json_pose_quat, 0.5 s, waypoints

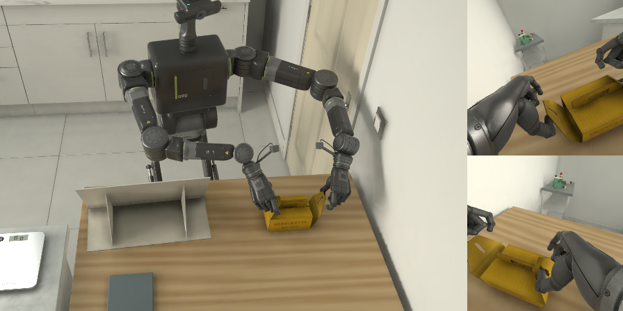R 602 172 102, 14 48 -86, 98 -17 7, 30, tips 16 16 107, 16 78 107, 6 44 74, -9 40 66, -21 39 60. L 630 337 99, 9 -39 -91, -97 18 -18, 31, tips 16 -15 107, 16 -78 108, 6 -43 74, -10 -40 66, -21 -39 59. Base. Camera 1678 -385 1466, -68 24 -69, 29 95 5
{"right": {"position": [0.602, 0.172, 0.102], "rotation": [0.141, -0.732, -0.629, -0.220], "gripper": 0.030, "thumb": [0.016, 0.016, 0.107], "index": [0.016, 0.078, 0.107], "middle": [0.006, 0.044, 0.074], "ring": [-0.009, 0.040, 0.066], "little": [-0.021, 0.039, 0.060]}, "left": {"position": [0.630, 0.337, 0.099], "rotation": [0.088, 0.612, -0.764, 0.186], "gripper": 0.031, "thumb": [0.016, -0.015, 0.107], "index": [0.016, -0.078, 0.108], "middle": [0.006, -0.043, 0.074], "ring": [-0.010, -0.040, 0.066], "little": [-0.021, -0.039, 0.059]}, "base": [0.000, 0.000, 0.000]}

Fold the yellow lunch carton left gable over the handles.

{"right": {"rotation": [0.140, -0.732, -0.629, -0.221], "gripper": 0.031, "index": [0.016, 0.078, 0.108], "ring": [-0.010, 0.040, 0.065]}, "left": {"position": [0.623, 0.302, 0.107], "rotation": [0.174, 0.619, -0.742, 0.192], "gripper": 0.030, "thumb": [0.016, -0.016, 0.107], "middle": [0.006, -0.043, 0.075]}}
